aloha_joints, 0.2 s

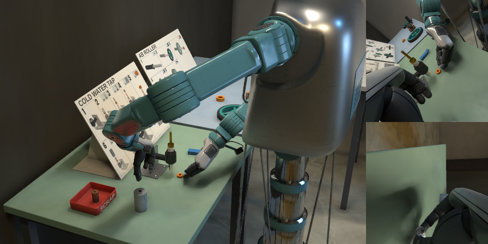R joints 22 7 -83 84 -15 -34 -11, 310 132 20, 68 9 -73, -12 99 0, 5, tips 15 31 124, 16 58 125, 7 44 69. L joints 71 69 -105 94 125 -44 -86, 361 320 122, 0 0 -100, -8 100 0, 51, tips 15 -14 124, 21 -80 125, 4 -80 125. Torso joints 479. Base. Camera -300 1354 886, 41 -80 -44, -89 -45 -1
[1.242, 1.207, -1.834, 1.641, 2.173, -0.764, -1.510, 0.53, 0.015, -0.014, 0.124, 0.021, -0.080, 0.125, 0.004, -0.080, 0.125, 0.386, 0.125, -1.452, 1.466, -0.264, -0.588, -0.191, 0.05, 0.015, 0.031, 0.124, 0.016, 0.058, 0.125, 0.007, 0.044, 0.069, 0.479, 0.000, 0.000, 0.000]

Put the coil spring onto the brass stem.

[1.242, 1.207, -1.834, 1.641, 2.174, -0.765, -1.510, 0.54, 0.015, -0.014, 0.124, 0.021, -0.080, 0.125, 0.004, -0.080, 0.125, 0.414, 0.140, -1.463, 1.538, -0.210, -0.652, -0.213, 0.00, 0.015, 0.035, 0.123, 0.016, 0.055, 0.124, 0.007, 0.044, 0.066, 0.479, 0.000, 0.000, 0.000]
